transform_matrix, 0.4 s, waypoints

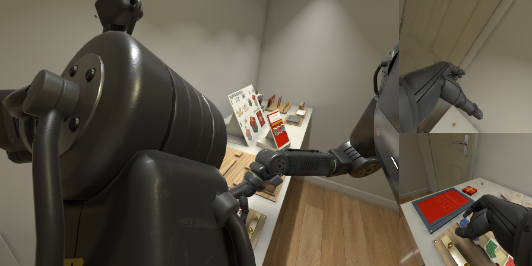R 335 15 872, -22 52 -82, 90 43 3, 17, tips 13 18 105, 12 60 106, 6 36 62, -8 34 55, -18 33 50. L 492 261 1223, 74 -61 -27, -64 -77 -1, 81, tips 13 10 103, 18 -89 104, 3 -89 105, -11 -90 102, -24 -88 86. Base. Camera 225 354 1296, 49 -77 -42, -84 -55 2
right matrix: -0.368 0.903 -0.223 0.335 0.735 0.430 0.525 0.015 0.570 0.029 -0.821 0.872; gripper: 0.017; thumb: 0.013 0.018 0.105; index: 0.012 0.060 0.106; middle: 0.006 0.036 0.062; ring: -0.008 0.034 0.055; little: -0.018 0.033 0.050
left matrix: 0.198 -0.638 0.745 0.492 -0.181 -0.770 -0.612 0.261 0.963 -0.014 -0.268 1.223; gripper: 0.081; thumb: 0.013 0.010 0.103; index: 0.018 -0.089 0.104; middle: 0.003 -0.089 0.105; ring: -0.011 -0.090 0.102; little: -0.024 -0.088 0.086
base: 0.000 0.000 0.000

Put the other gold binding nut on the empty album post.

right matrix: -0.368 0.903 -0.223 0.335 0.734 0.429 0.526 0.014 0.570 0.029 -0.821 0.871; index: 0.012 0.059 0.106; middle: 0.006 0.037 0.061
left matrix: 0.198 -0.638 0.745 0.492 -0.183 -0.770 -0.611 0.261 0.963 -0.016 -0.269 1.223
base: 0.003 0.103 0.001
